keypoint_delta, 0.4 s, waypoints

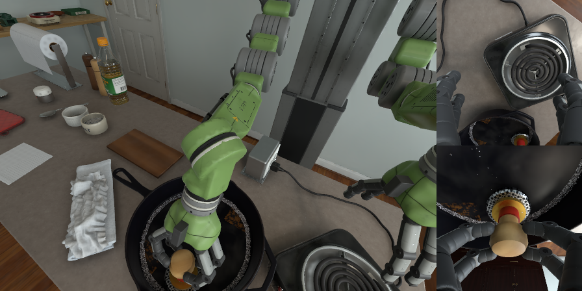R -42 436 137, -19 92 -33, 86 0 -51, 33, tips 18 -25 130, 18 24 131, -18 23 130, -18 -24 131. L 302 333 170, 0 100 0, -7 0 -100, 126, tips 18 74 147, 18 -74 147, -18 -74 147, -18 74 147. Base. Camera 523, 4 67 74, 100 -6 0

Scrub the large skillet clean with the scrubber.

R436512574513500495487500510t500519490i500470482m500471483r500530482 L498501500501499499501499499 B500500500
